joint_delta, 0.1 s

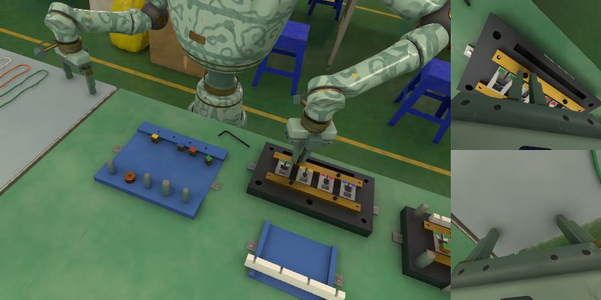R joints 6 -2 14 102 130 131 118, 359 -310 14, 0 0 -100, 0 -100 0, 110. L joints -47 71 7 126 72 -76 -83, 202 411 56, 0 0 -100, -64 77 0, 13. Torso joints 431. Base. Camera 794 529 644, -59 -35 -73, -60 80 11

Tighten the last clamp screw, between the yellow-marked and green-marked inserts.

L492497504508494498507500 B500500500
